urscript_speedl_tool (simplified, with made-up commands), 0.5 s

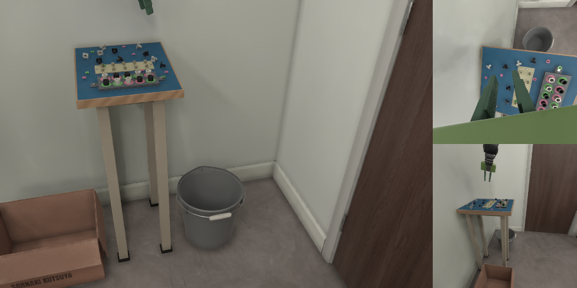R -209 429 1333, 12 93 34, 61 20 -77, 28. Camera 1401, 2 58 81, 100 -4 0

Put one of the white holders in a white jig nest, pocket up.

speedl(in_tool([-0.044, 0.060, 0.191, -0.13, 0.40, -0.27]), a=5)
rq_move(185)
